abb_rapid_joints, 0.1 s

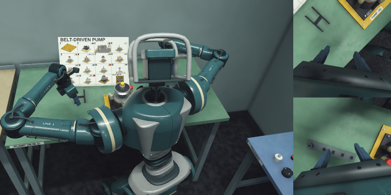R joints 104 70 -96 113 -74 107 -145, 351 -331 162, -25 -4 -97, -17 99 0, 75. L joints 96 61 -86 114 -77 84 -26, 418 208 162, 5 -25 -97, -98 -18 0, 75. Torso joints 349. Base. Camera -550 465 1082, 59 -44 -68, -54 -84 7
T_ROB_R: MoveAbsJ [104.4,69.6,-95.9,112.9,-73.9,107.4,-144.7], vmax, fine, tool0;
T_ROB_R: g_MoveTo 75.0;
T_ROB_L: MoveAbsJ [95.9,60.9,-85.8,114.5,-77.2,83.9,-25.7], vmax, fine, tool0;
T_ROB_L: g_MoveTo 75.0;
Set_torso [349.2];
Set_base [0.0,0.0,0.0];

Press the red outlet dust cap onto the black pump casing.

Stop;
